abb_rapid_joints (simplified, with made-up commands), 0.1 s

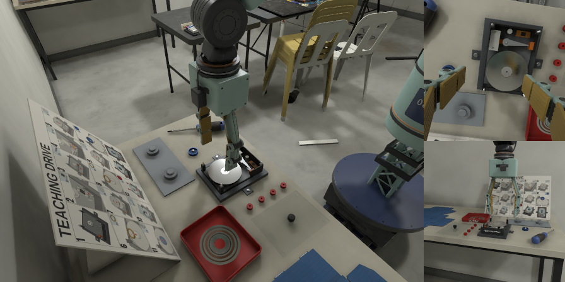R joints 13 52 84 0 44 -13, 909 -208 875, 1 0 -100, 0 100 0, 109. Torso joints 130. Base. Camera 1180 197 1360, -39 -62 -68, -84 55 -3
MoveAbsJ [13.3,52.3,83.6,-0.1,43.6,-13.4], v10, fine, tool0;
g_MoveTo 108.5;
Set_torso [130.0];
Set_base [0.0,0.0,0.0];

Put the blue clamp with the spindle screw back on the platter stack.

MoveAbsJ [16.3,54.0,79.2,0.1,46.7,-16.5], v300, fine, tool0;
g_MoveTo 68.5;
Set_base [-0.1,0.1,0.0];
